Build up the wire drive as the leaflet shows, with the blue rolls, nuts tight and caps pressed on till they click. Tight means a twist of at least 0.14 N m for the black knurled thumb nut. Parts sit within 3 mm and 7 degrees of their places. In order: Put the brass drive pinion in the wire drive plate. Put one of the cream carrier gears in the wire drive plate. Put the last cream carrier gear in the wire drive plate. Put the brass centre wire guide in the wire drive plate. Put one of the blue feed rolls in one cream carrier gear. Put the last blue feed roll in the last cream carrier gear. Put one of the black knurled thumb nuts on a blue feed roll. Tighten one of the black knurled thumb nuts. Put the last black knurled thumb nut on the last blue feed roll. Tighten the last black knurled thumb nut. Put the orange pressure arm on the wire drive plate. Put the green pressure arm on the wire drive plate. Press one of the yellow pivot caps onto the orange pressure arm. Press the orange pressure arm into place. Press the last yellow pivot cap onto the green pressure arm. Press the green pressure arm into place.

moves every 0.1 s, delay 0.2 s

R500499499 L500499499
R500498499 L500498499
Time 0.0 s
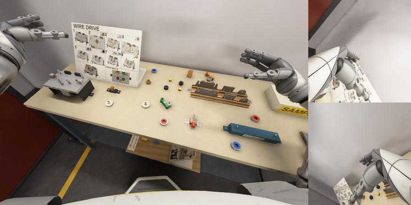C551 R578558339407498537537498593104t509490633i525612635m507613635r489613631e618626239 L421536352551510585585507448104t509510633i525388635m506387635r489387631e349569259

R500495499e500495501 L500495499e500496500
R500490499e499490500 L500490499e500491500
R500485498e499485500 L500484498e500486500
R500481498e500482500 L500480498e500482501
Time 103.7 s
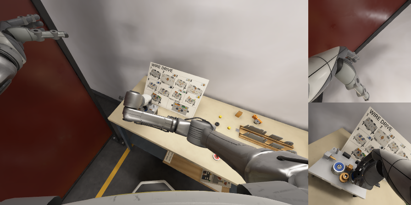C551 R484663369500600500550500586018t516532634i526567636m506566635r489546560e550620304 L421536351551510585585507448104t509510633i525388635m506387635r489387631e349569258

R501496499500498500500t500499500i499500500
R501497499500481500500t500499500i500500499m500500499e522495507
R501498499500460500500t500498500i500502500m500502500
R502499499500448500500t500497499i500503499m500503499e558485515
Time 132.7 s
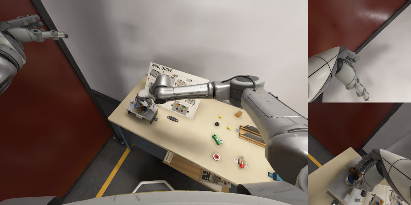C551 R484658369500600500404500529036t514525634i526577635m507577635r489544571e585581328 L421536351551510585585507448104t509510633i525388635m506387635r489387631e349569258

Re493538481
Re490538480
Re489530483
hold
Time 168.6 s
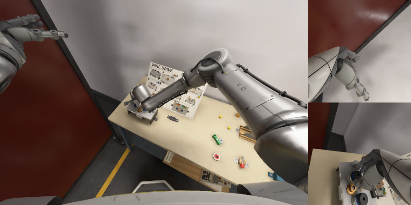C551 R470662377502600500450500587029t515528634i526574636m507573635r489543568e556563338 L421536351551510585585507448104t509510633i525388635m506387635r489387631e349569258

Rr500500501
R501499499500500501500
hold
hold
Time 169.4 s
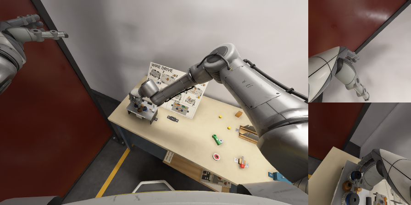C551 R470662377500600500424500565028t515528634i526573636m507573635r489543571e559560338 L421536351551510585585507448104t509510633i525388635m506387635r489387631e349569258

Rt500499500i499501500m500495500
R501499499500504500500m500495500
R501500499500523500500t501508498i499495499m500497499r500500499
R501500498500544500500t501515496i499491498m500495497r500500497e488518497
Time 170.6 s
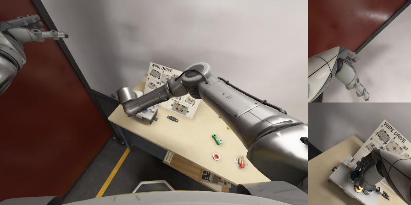C551 R471663377499600499546501589018t515531634i526567635m507564635r489543565e538575333 L421536351551510585585507448104t509510633i525388635m506387635r489387631e349569258

R500499500500537499500t502522493
R500498500t502522493r500501498
Rt502520493i498488496m500493497
Rt501520494r500502499
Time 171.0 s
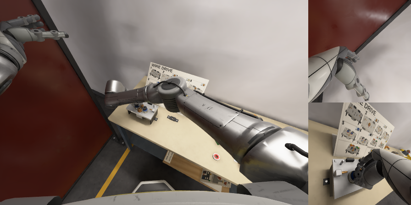C551 R471663377499600499593501536018t516533634i526568636m506565635r489545562e518581323 L421536352551510585585507448104t509510633i525388635m506387635r489387631e350569259

Rt501515496i498491497m500495498r500501500
R501498501t500505499i499497500m500498500r500500501
R501497501t500501500i500501500m500501500
R501496501t500500499m500501500r500499500
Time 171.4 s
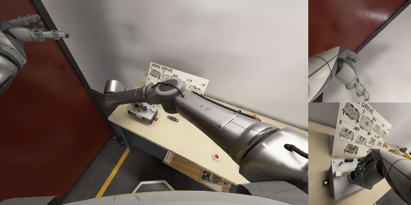C551 R470663376500600500594500535018t516532634i526568636m506565635r489546560e516581323 L421536352551510585585507448104t509510633i525388635m506387635r489387631e349569259

R501496501501496500500i500501500
R501496501501477500500t500500499i500501500m500501500e520491515
R501497501500456500500t500498500i500503500m500503499e542483524
R502498499500444500500t499496500i500504500m500503499
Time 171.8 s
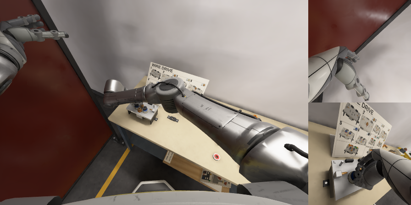C551 R471663377500600500593500536022t515530634i526570636m506568635r489545561e518581323 L421536351551510585585507448104t509510633i525388635m506387635r489387631e350569259

R503498498500441501500m500503499e551478523
R502498498499441501500
R501499498499441501500t500501500m500502500r500499504e546478514
R501499498499441501500r500499506
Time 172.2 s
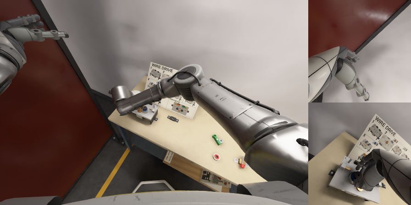C551 R470662377501600501548499588029t515527634i526573636m506571635r489545561e536573333 L421536351551510585585507448104t509510633i525388635m506387635r489387631e350569258

R502499499499440501500r500498507e538481508
R502498499499441501500r500499506
R502498499499445501500e517483504
R503497499500464502500r500500503
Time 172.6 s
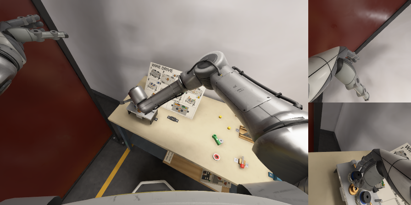C551 R470662377501600500467500594029t515528634i526574636m506573635r489544566e553564337 L421536351551510585585507448104t509510633i525388635m506387635r489387631e349569258

R502497500500485502500
hold
hold
R501500499i500496499
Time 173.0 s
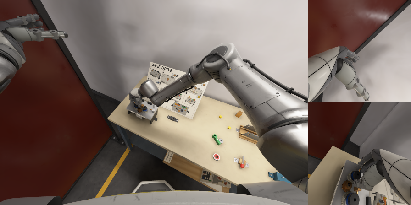C551 R470662377501600501424500565029t515528634i526574636m506573635r489543571e558559338 L421535351551510585585507448104t509510633i525388635m506387635r489387631e349569258

R501502499t501504501i500493500m501496501
hold
Rt501504500i500494500m500496500
Rt500500499i500498500m500494500
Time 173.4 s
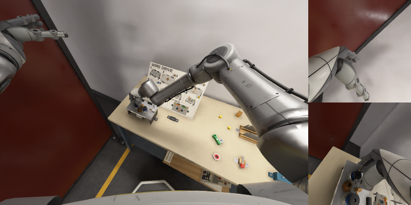C551 R470662377500600500424500565027t515529634i526570636m506573635r489543571e558560338 L421535351551510585585507448104t509510633i525388635m506387635r489387631e349569258

R501499499500504500500i499499499
R501500499500523500500t500502500i499496499m500500499e492507499
R501500498500544500500t501510498i499493498m500498498r500500499
R500499498500556500500t502516497i499491498m500496498r500500497e476519495
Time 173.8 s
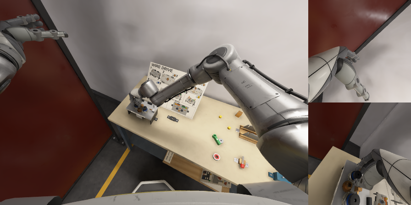C551 R470663377500600500425500566022t515529634i526568636m507567636r489543571e558560338 L421535351551510585585507448104t509510633i525388635m506387635r489387631e349569258

R501499498500559500500t502520494i498490497m499493497
R500499499501559499500t502521494i498489497m499492497r500500497e458520490
R500499499501559499500t502522493i498489496r500500497
R500498499501559499500t502521493r500500497e448522483
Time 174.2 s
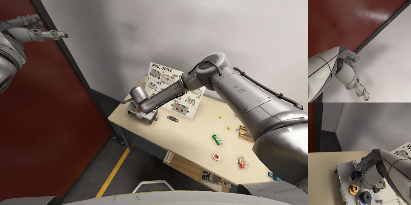C551 R470663377499600499486501599019t515531634i526566636m507567635r489543569e551568336 L421536351551510585585507448104t509510633i525388635m506387635r489387631e349569258

R500498499500559499500t502522493r500500497
R500498500500559498500t502522493r500501497e439520471
R500499499500556498500t502522493r500501497e433514467
R500499498501536499500t502522493i498490497r500501497
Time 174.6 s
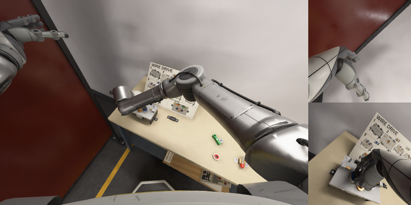C551 R470663377499600500555501583018t515531634i526565636m506566634r489543566e533577331 L421536351551510585585507448104t509510633i525388635m506387635r489387631e349569258

Rt501521493r500501498
Rt501520493i498488496m500491496r500501498
R502498499500500500500t501519494r500502499
Rt500515496i498491497m500493497r500501499
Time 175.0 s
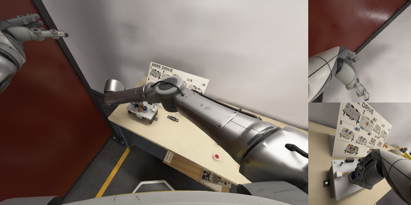C551 R471663377500600500594500534018t516533634i526566636m506567635r489545562e517580323 L421535351551510585585507448104t509510633i525388635m506387635r489387631e350569259

Rt500505499i499497500m500498500r500500501
R501497499t500501500i500501500m500501500r500499501
R501496499t500500499i500501500
R501496499500496500500i500501500m500501500
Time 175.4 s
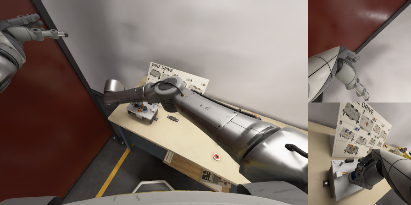C551 R470663377500600500594500534019t515532634i526566636m506567635r489546561e516580323 L421535351551510585585507448104t509510633i525388635m506387635r489387631e350569259

R501496500500477500500t500499500i500501500m500501500
R501497500500456500500t500497500i500503499m500503499e541484523
R502498499500444501500t499496500i499506499m500504499r500499503
R503499498500441501500m500504500r500499506e548477523
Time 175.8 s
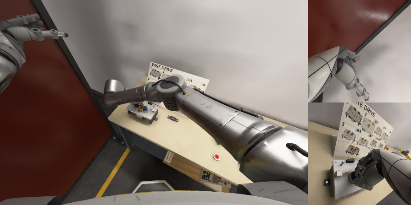C551 R470662377500600500589500546022t515531634i527569636m506570636r489545561e521578325 L421535351551510585585507448104t509510633i525388635m506387635r489387631e350569259

R502500497500441501500i499503500m500502501r500499506
R501499498499441501500t500501500r500499506e545479514
R501500498499441501500i500499500e543480510
R502499499499442501500r500500503
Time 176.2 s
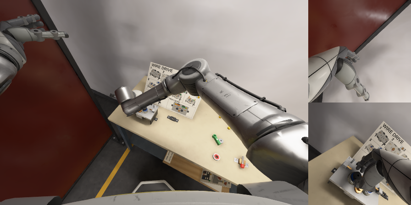C551 R470662377501600501538499592031t515527634i526574635m506574635r489544566e540569334 L421536351551510585585507448104t509510633i525388635m506387635r489387631e349569258

R502499498499441501500e531484505
R502498499499445501500
R502498500499465502500
R502498500499486502500
